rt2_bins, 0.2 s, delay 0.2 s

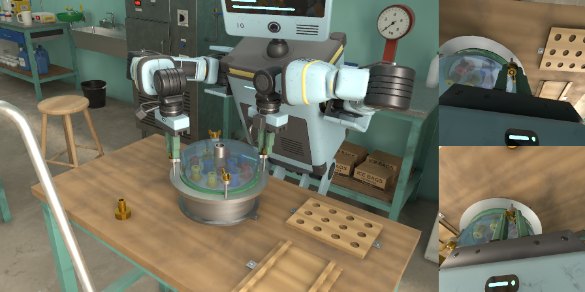R 514 -85 1027, 0 0 -100, -26 -97 0, 17. L 322 104 1025, 0 0 -100, 16 99 0, 17. Base. Camera 1208 618 1522, -71 -55 -43, -62 79 1

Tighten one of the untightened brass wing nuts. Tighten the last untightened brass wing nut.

0 128 128 128 127 127 52 237 128 128 128 128 128 47 238 128 128 128
